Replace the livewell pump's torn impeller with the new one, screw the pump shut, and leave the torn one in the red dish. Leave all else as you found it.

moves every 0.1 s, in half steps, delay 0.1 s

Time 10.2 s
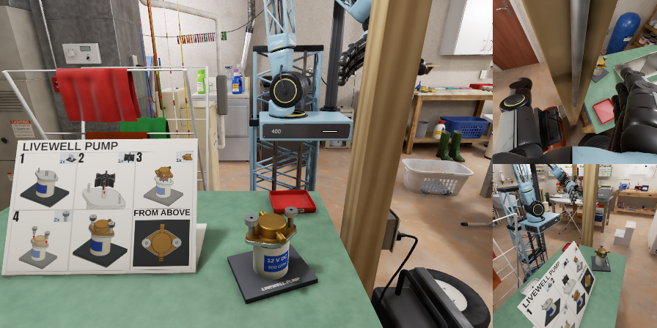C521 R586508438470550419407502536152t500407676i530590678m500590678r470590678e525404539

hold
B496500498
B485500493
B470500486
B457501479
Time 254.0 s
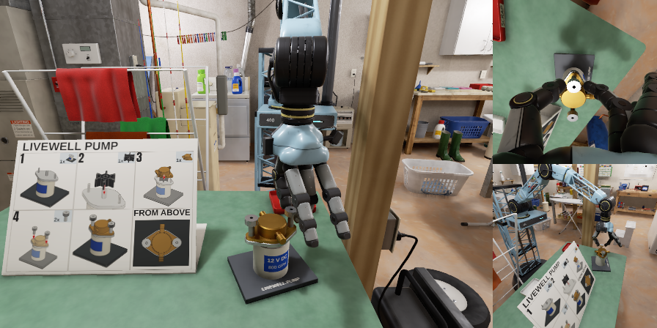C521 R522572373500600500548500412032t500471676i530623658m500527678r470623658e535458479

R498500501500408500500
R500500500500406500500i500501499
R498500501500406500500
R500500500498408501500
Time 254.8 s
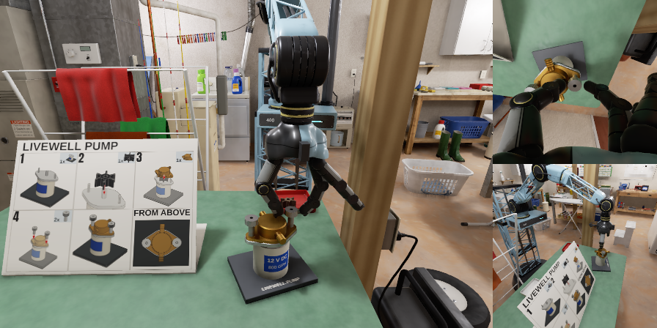C521 R522572373500600500596500526032t500471676i530624657m500527678r470624657e522459481

R500498500500408500500
R500500500500406500500
R500500500500406500500t500504500m500496500
R500500500500408500500t500505500m500494500
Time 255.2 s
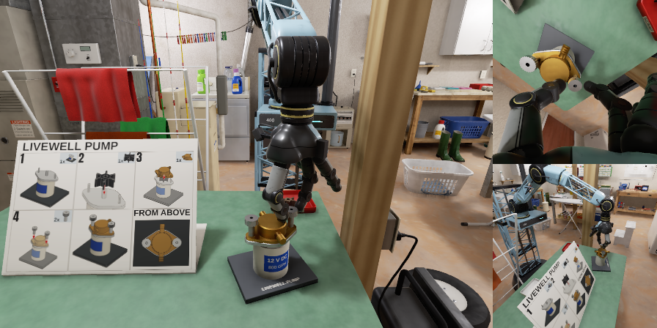C521 R522572373500600500559500581031t500472676i530624657m500526678r470624657e516461481

R500500500500426500500t500505500m500494500
R498500501500454500500t500502500m500497499
R500500500500500500500t500504499i500497503m500493498r500498502
R500500500500550500500t500507498i500493506m500488496r500494505
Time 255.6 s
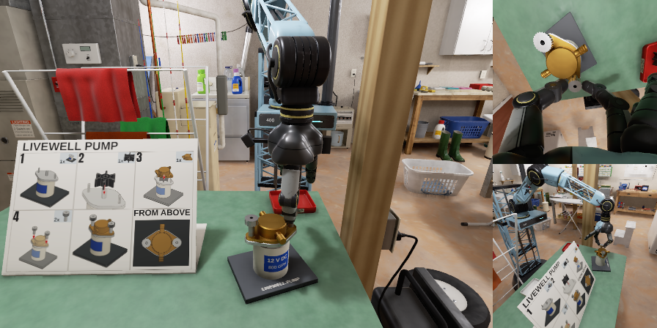C521 R522572373500600500529500596023t500476676i530624657m500522678r470624657e513462481

R502500499500582500500t500508497i500493506m500487495r500493506
R502498499500594500500t500509497i500492506m500486495r500492506
R500498500500594500500i500492506r500492506
R500498500500594500500i500492506r500492506
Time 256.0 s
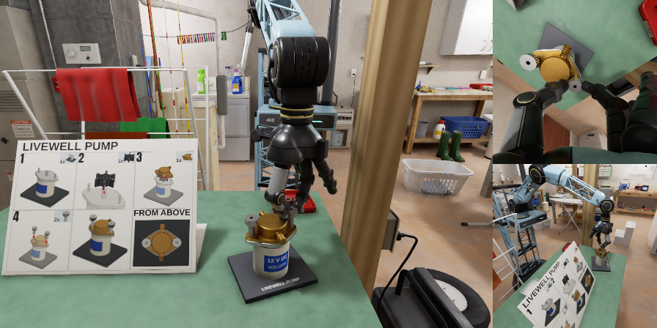C521 R522572373500600500580500561021t500477675i530615665m500521678r470615665e518461481

R500498500500594500500i500492505r500492505e537490497
R502498499500594500500i500492505r500492505
R502498499500592500500i500492505r500492505
R500498500500592500500i500492505r500492504
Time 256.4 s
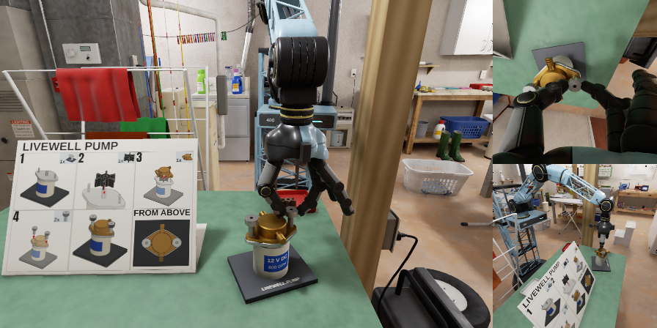C521 R522572373500600500600500506021t500477676i530606671m500521678r470606671e524459480

R500498500500594500500
R502498499500594500500
R502498499500592500500i500499500r500495502
R502498499500592500500
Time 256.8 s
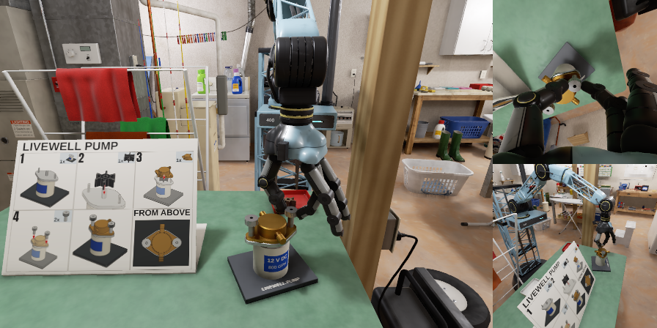C521 R522572373500600500577500436021t500477676i530599675m500520678r470598675e531458480

R500498500500594500500i500499500
R500498500500594500500i500497501
R500498500500592500500
R502498499500592500500i500497501m500488496
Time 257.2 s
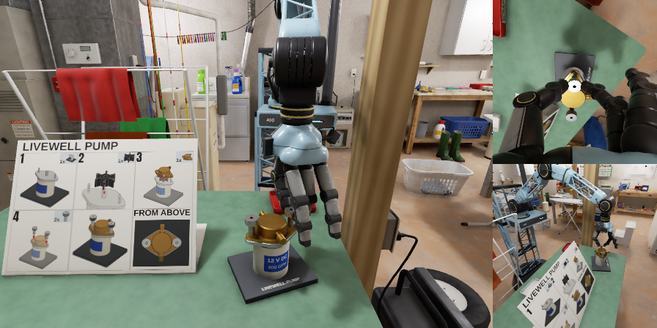C521 R522572373500600500529500404021t500476676i530597675m500520678r470595676e536458479

R502498499500594500500
R502498499500594500500
R502498499500576500500t500504499m500494498
R502498499500546500500t500499500i500501500m500499500
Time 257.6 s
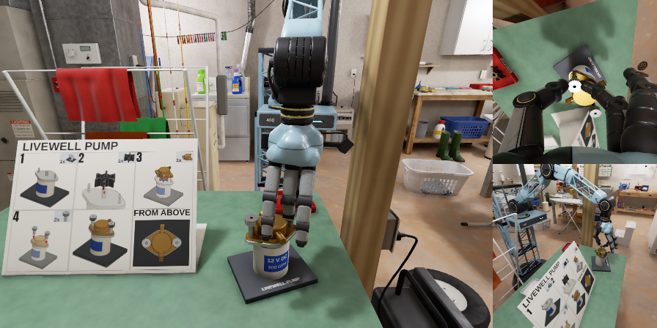C521 R521572373500600500464500407021t500476676i530595676m500520678r470595676e542459478

R502498499500520500500m500501500
hold
Rt500499500m500501500
hold
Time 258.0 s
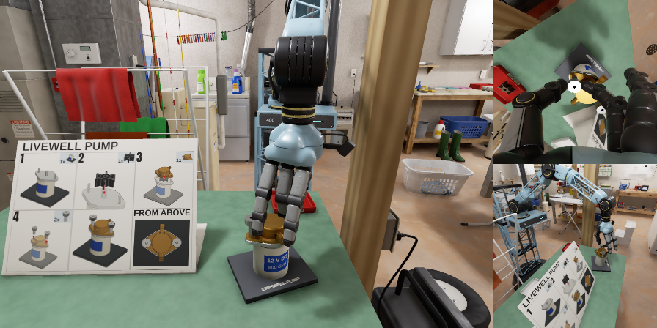C521 R522572373500600500451500413025t500474676i530596676m500522678r470595676e544459478

Rt500496499m500504499
R498500501500494500500t500496500
R498500501500466500500t500498500i500508496r500508496e494498501
R498500501500432500500i500517490m500502500r500516491
R498500501500412500500i500517490r500517490
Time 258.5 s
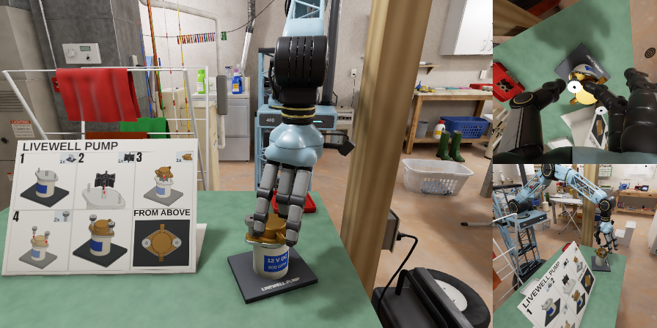C521 R522572373500600500459500409031t500471676i530597675m500526677r470597675e544459478

R498500501500406500500i500516489r500516490
R501500502500406500500i500513490r500512492
R501500502500406500500i500510492r500510492
R498500501500408500500r500507494
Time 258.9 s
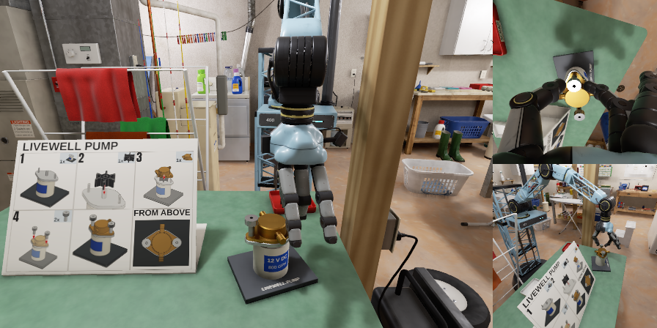C521 R522572373500600500531500405032t500471676i530620661m500526678r470619662e536458479

R498500501500408500500
R500500500500408500500i500501499
R500498500500406500500
R500498500500406500500
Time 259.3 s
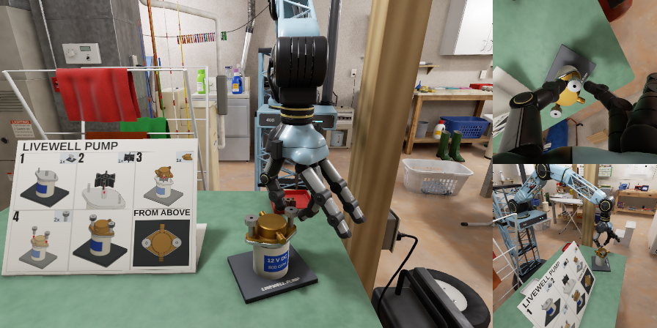C521 R522572373500600500583500445032t500471676i530624658m500526678r470624657e529458480

R498500501500408500500
R498500501500408500500
R500500500500408500500
R500500500500408500500
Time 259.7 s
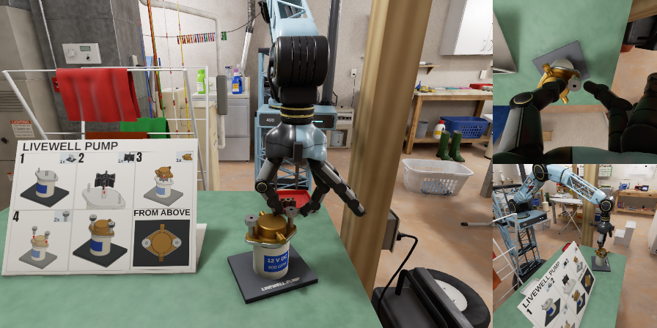C521 R522572373500600500600500508032t500471676i530624657m500526678r470624657e523459481

R500500500500408500500
R499500498500406500500
R497500499498406501500t500501500e477506504
R500500500500408500500t500505500m500496501
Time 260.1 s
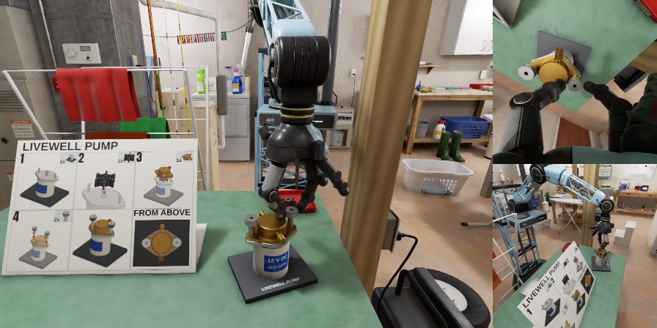C521 R522572373500600500578500562032t500471676i530624657m500526678r470624657e518461481

R501500502500412500500
R500500500500436500500t500505500m500496500
R498500501500470500500t500502500m500497499
R502498499500522500500t500504499i500497503m500492498r500497503
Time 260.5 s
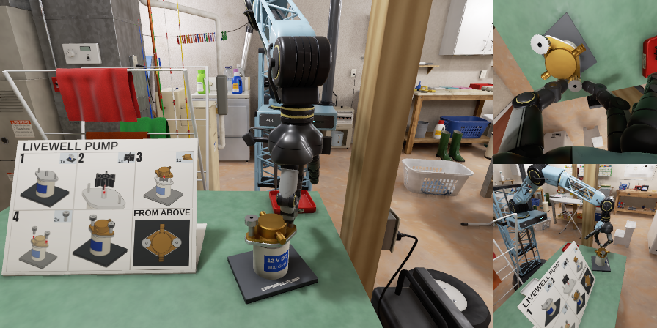C521 R522572373500600500528500596024t500476676i530624657m500523678r470624657e513462481

R502500499500566500500t500507498i500493506m500488496r500493506
R502500499500590500500t500508497i500493506m500487495
R500498500500594500500t500509497i500492506m500486495r500492506
R500498500500594500500i500492506m500487496r500492506
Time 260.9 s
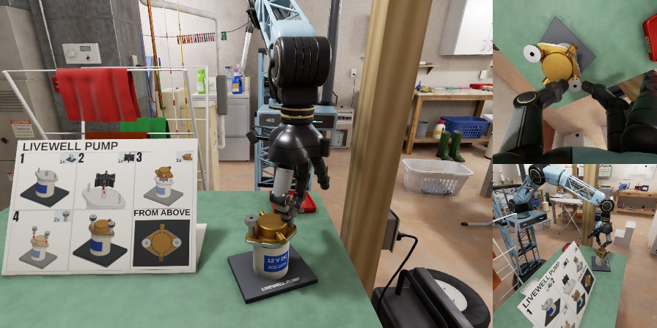C521 R522572373500600500561500579021t500477676i530619662m500521678r470619662e516461481

R500498500500594500500i500492506r500492506
R500498500500592500500i500492505r500492505
R500498500500592500500i500492505r500492505
R500498500500594500500i500493504r500492505
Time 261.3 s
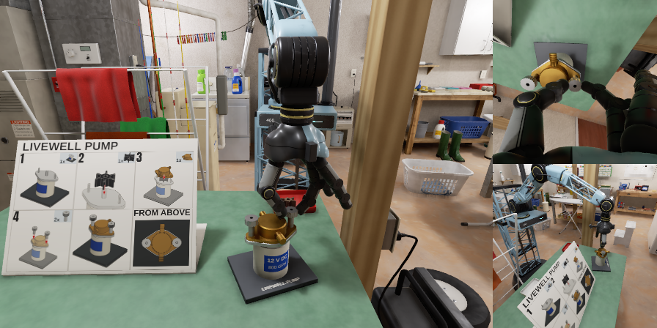C521 R522572373500600500599500517021t500477676i530608670m500521678r470608670e524459480

R502498499500594500500i500493504r500492504
R502498499500592500500
R502498499500592500500i500495502r500496502
R502498499500594500500r500495502
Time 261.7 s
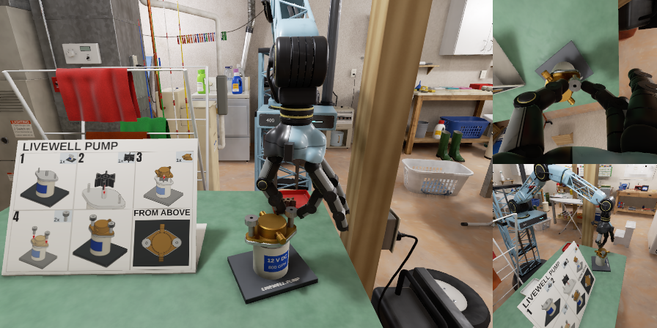C521 R521572373500600500588500452021t500477676i530601674m500521678r470599674e530459480

R502498499500594500500i500497501
R502498499500592500500i500496502
R502498499500592500500
R502498499500592500500e539500496
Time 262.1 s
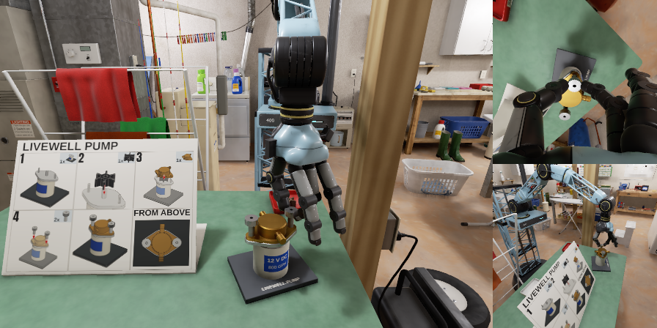C521 R521572373500600500539500408021t500476676i530596676m500520678r470595676e536458479

R502498499500594500500
R503498501500594500500t500509497m500490496
R502498499500590500500t500507498m500492497
R502498499500564500500t500503499m500497499
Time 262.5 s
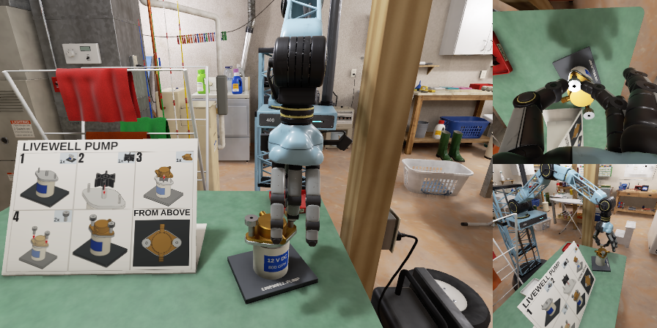C521 R521572373500600500473500404021t500476676i530594677m500520678r470595676e543459478

R502498499500534500500t500499500m500499500
R502498499500512500500m500501500
Rt500499500
Rt500499500m500501500
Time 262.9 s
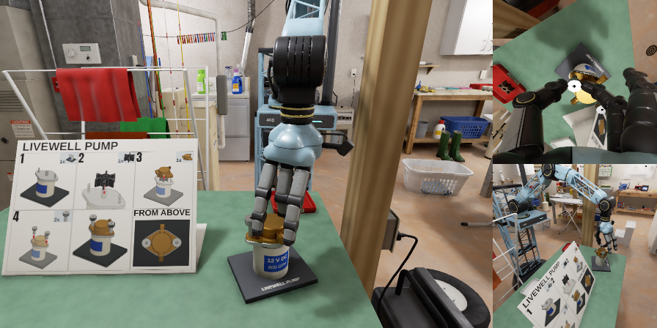C521 R522572373500600500451500413024t500475676i530594677m500522678r470595676e545459478

Rt500497500m500502500
Rt500496500m500504500
R499502503500488500500i500504498r500504498
R499500503500456500500t500499500i500517491r500515492
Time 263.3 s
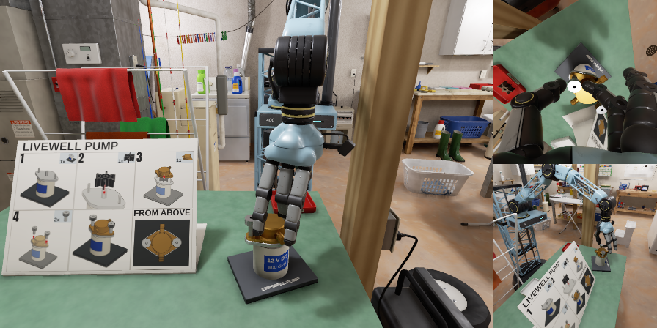C521 R522572373500600500454500411031t500471676i530595676m500525678r470595676e545459478

R498500501500424500500i500517491r500520489
R497500499500408500500i500516490m500501500r500519488
R500500500500406500500i500513490r500514489
R500500500500406500500i500512491r500510492
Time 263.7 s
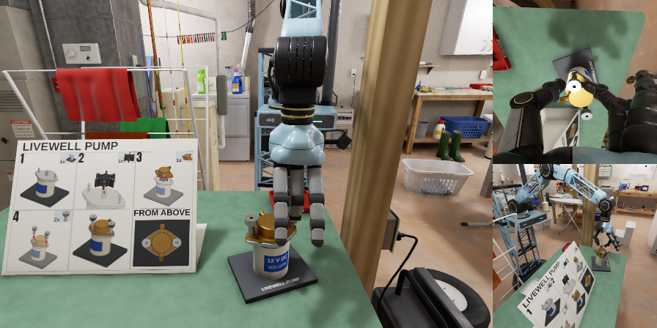C521 R522572373500600500511500401032t500471676i530615665m500527678r470617663e539458479

R499498503500408500500i500509493
R498500501500408500500i500505496r500504497
R498500501500408500500
R500500500500406500500
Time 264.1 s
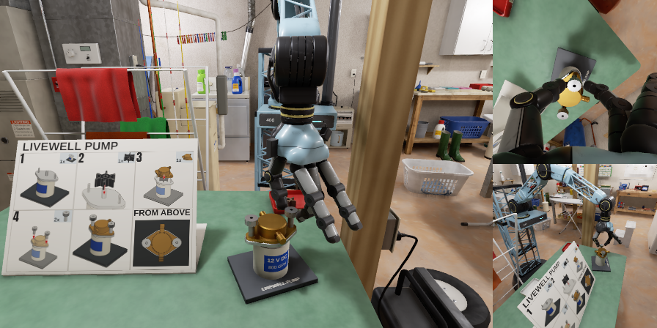C521 R522572373500600500564500423032t500471676i530624657m500527678r470624657e534458480

R500500500500406500500
R500500500500408500500
R500500500500408500500
R498500501500408500500
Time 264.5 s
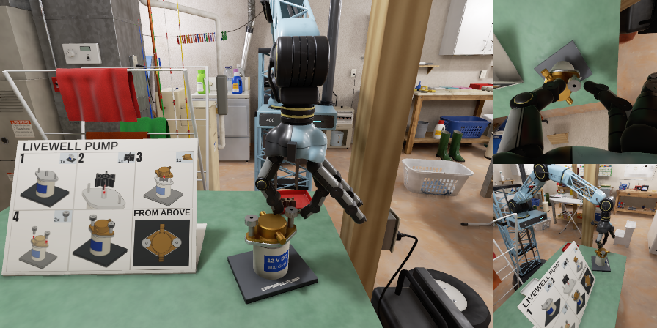C521 R522572373500600500599500488032t500471676i530624657m500527678r470625657e526459480

R498500501500408500500
R500500500500408500500
R500500500500408500500e476506502
R500498500500406500500
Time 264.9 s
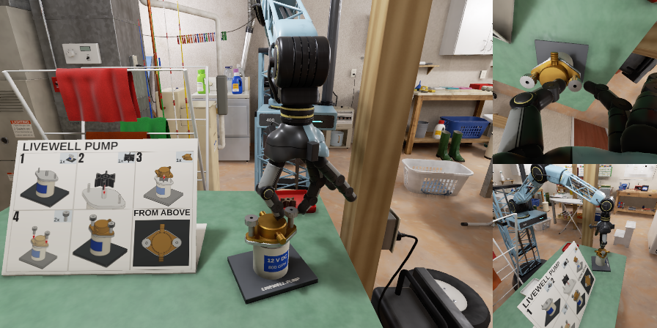C521 R522572373500600500589500545032t500471676i530624657m500527678r470625657e521460481

R500498500500406500500t500503500m500497500
R500500500500408500500t500506500m500494500
R500502500500418500500
R500500500499444498500t500503499m500496499
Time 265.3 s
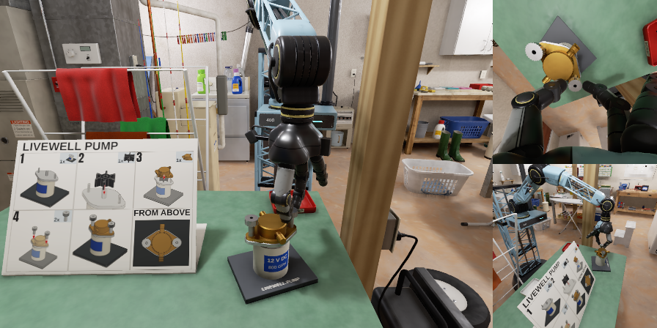C521 R522572373500600500543500590025t500474676i530624657m500523678r470625657e515461481

R500500500499484498500t500507497i500498502m500490496r500495504
R500500500500538500500t500511496i500493506m500483493r500493506
R500498500500578500500t500513495i500491508m500480492r500493506
R500498500500594500500t500513495i500491507m500479492r500492506
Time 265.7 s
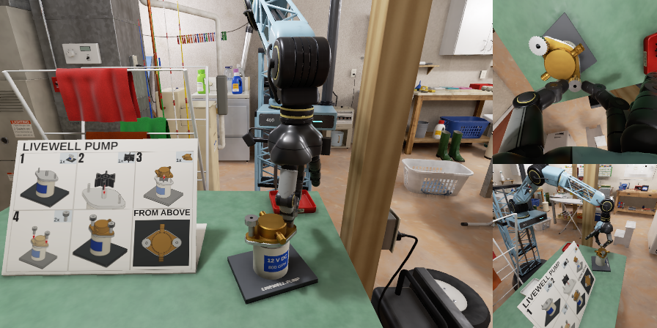C521 R522572373500600500551500586021t500477675i530619662m500521677r470619662e515461481

R500498500500596500500t500513495i500491507r500492506
R500498500500596500500i500494504r500492506
R500498500500596500500i500497502r500492505
R500496500500594500500r500492505
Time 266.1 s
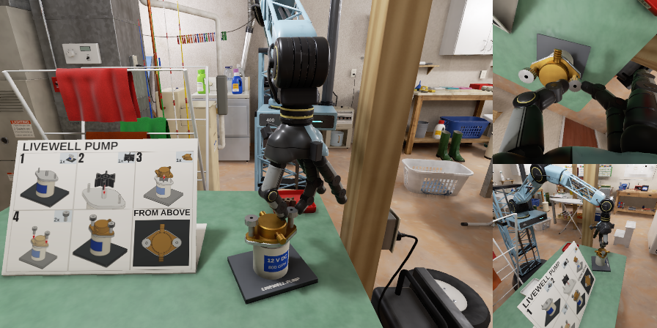C521 R522572373500600500591500541020t500477675i530609670m500521677r470611668e520460481

R500496500500594500500i500497502r500493504
R500498500500596500500r500493504
R500498500500596500500
R500498500500596500500r500495502
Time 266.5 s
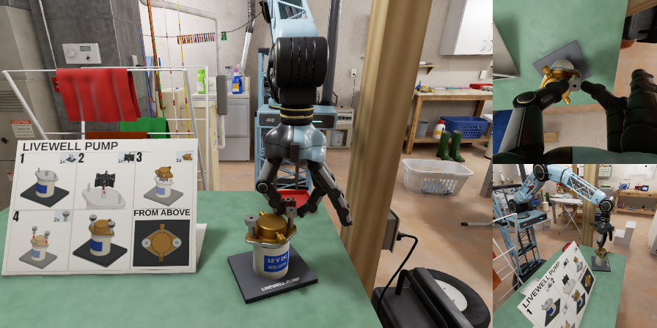C521 R521572373500600500594500467020t500477675i530606671m500520677r470601674e527459480

R503498501500594500500
R503498501500588500500r500497501
R503498501500580500500r500497501
R502498499500568500500
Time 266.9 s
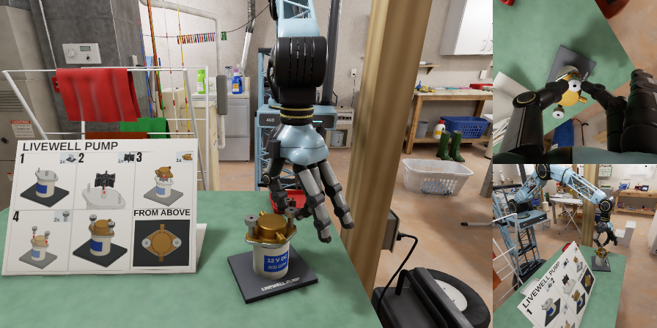C521 R522572373500600500557500418020t500477675i530606671m500520677r470596675e533458480

R502498499500556500500e526502497
R502498499500546500500
R505498502500536500500
R505498502500522500500
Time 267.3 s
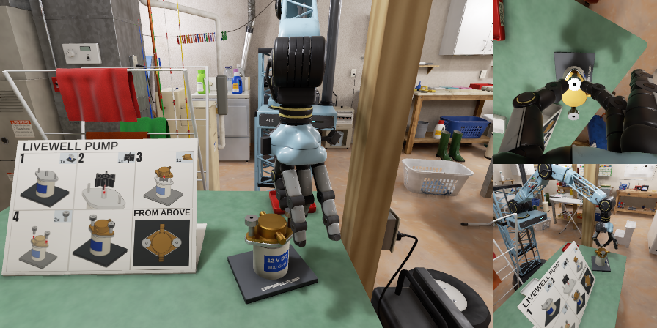C521 R521572373500600500526500403020t500477675i530606671m500520677r470595676e537458479

hold
R505500502500502500500
hold
hold
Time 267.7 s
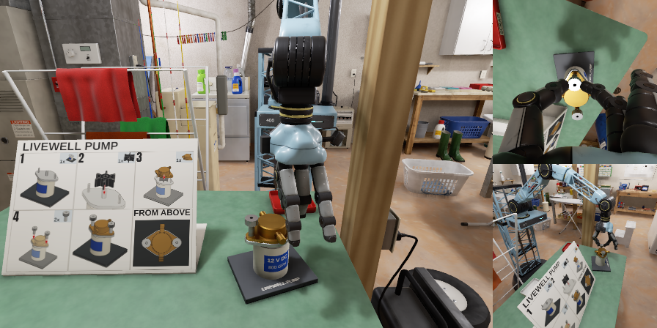C521 R521572373500600500521500402020t500477675i530606671m500520677r470595676e538458479

R504500500502514499500
R504500500502538499500
R504500500500552500500
R504500500499554498500
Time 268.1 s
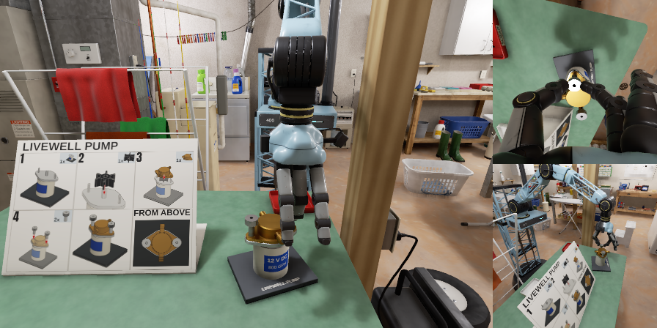C521 R521572373500600500504500400020t500477675i530606671m500520677r470595676e539459479

R503500501499540498500
hold
Rt500509497m500487495r500499501
Rt500511497m500485495
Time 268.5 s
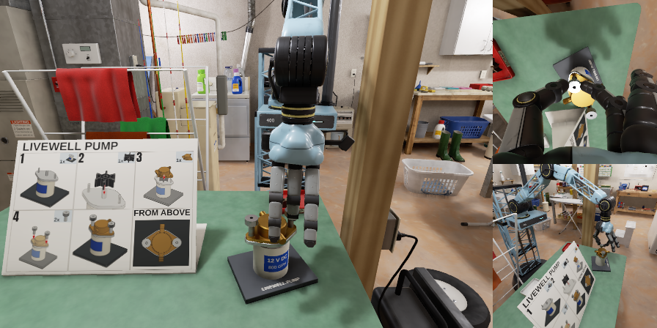C521 R522572373500600500482500402020t500477675i530606671m500520677r470595676e542458479

Rt500513496m500482493
R497500499500510500500t500516494m500476490
R496502500500524500500t500517494m500475489
R496502500500534500500m500474489
R497502502501538502500
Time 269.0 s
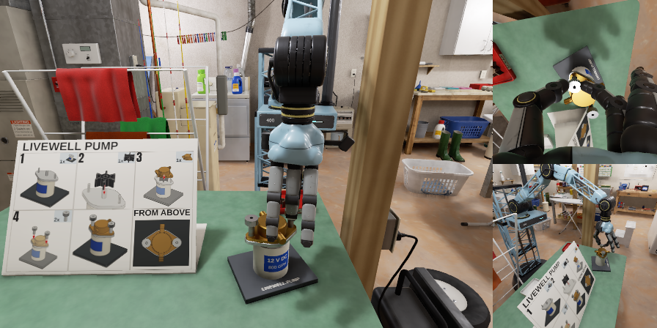C521 R522572373500600500472500404019t500477675i530606671m500520677r470594677e543459479

R497502502501534502500
R500502500500526500500
R498502501500516500500
R498502501500508500500
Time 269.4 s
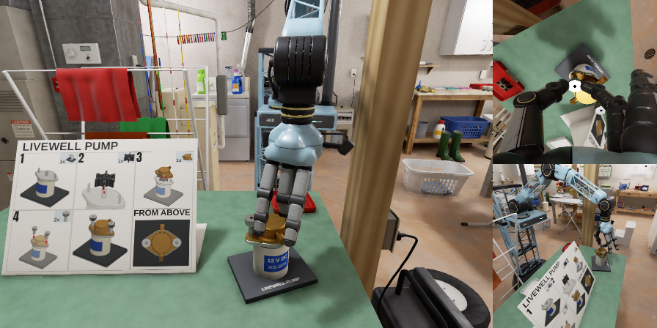C521 R522572373500600500453500412019t500477675i530606671m500520677r470594677e544459478

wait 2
Rt500512496m500481493
R500502500t500504499m500494498
Rt500499500m500501500
hold
Rt500499500
Rt500499500m500500499
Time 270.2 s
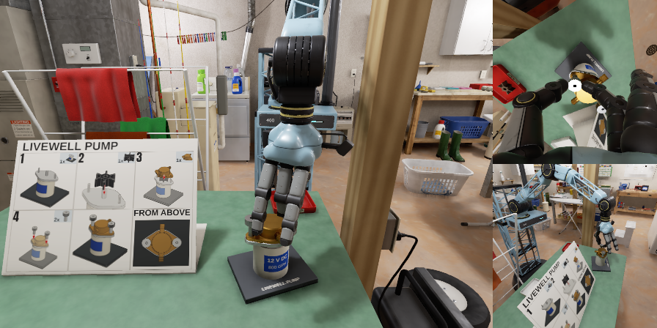C521 R521572373500600500451500413023t500476676i530606671m500522678r470594677e544459478

Rt500497500m500503500
Rt500494500i500507495m500507500r500511494
Rt500494500i500510493r500517491
Rt500496500i500514489m500504500r500517490
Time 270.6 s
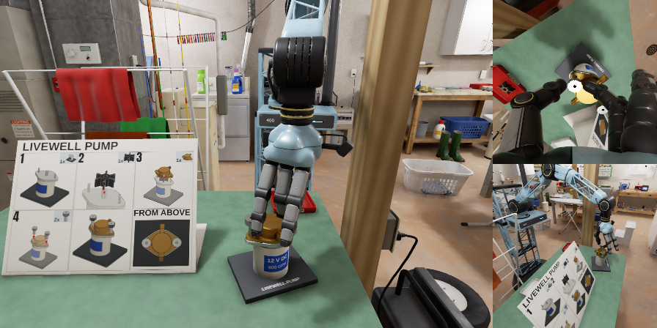C521 R521572373500600500451500413034t500471676i530611668m500528678r470603672e545459478

R500494500r500516489
R500478500t500497500i500508493m500503500r500514489
R498458501i500506495r500511491
R498446505497504499500t500494500m500505500
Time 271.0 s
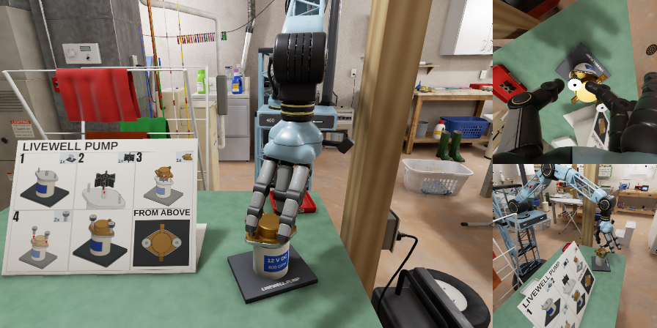C521 R521568373500600500451500413040t500467676i530623658m500531678r470621660e544458479

R497444511492510498500t500492500m500508500
R494450522485518497500t500490500m500510500r500502499
R492458530479526496500t500489500m500511500
R490462535477528497500t500491500
